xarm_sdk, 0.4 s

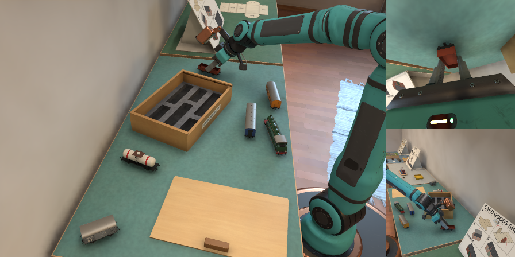R 567 -435 33, 60 -22 -77, 34 94 0, 31. Camera 409 764 684, 15 -76 -63, -98 -20 1
arm.set_servo_cartesian([566.9, -434.7, 33.5, -179.7, 39.4, 160.4])
arm.set_gripper_position(237)

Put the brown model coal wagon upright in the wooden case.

arm.set_servo_cartesian([567.7, -434.7, 46.8, -179.7, 39.3, 160.4])
arm.set_gripper_position(3)
